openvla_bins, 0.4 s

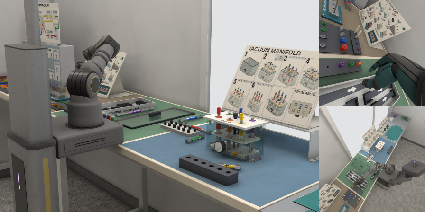R -324 -99 2275, 1 98 22, 20 -22 95, 14, tips 13 21 105, 13 58 106, 5 37 63. Base. Camera 553, 0 -97 -23

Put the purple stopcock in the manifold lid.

94 157 154 128 116 125 43 128 128 128 128 128 128 128 128 128 128 128 128
